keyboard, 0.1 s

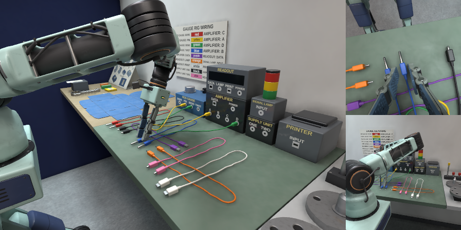R -120 325 684, -32 91 -26, -65 -1 76, 25. Base. Camera 355, -1 35 94, 100 3 0

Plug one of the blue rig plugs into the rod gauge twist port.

> x24
